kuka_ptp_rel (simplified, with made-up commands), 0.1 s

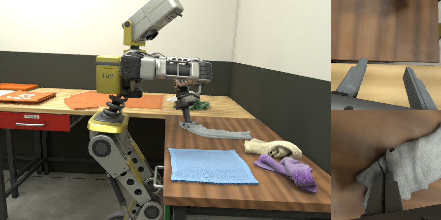R joints 88 -14 -107 92 82 -98 77, 315 67 822, 21 -36 -91, 46 -79 41, 2. L joints 82 79 -82 108 115 -83 -75, 368 291 918, -10 -46 -88, -98 22 0, 55. Torso joints 355. Base. Camera 135 -1266 1184, 5 97 -22, 100 -4 5

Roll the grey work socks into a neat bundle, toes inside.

R: PTP_REL {A1 0.11, A2 0.07, A3 0.96, A4 0.38, A5 0.28, A6 0.16, A7 0.27}
R: GRIP(0.4)
L: PTP_REL {A1 -0.03, A2 0.04, A3 -0.02, A4 -0.02, A5 0.01, A6 0.03, A7 -0.08}
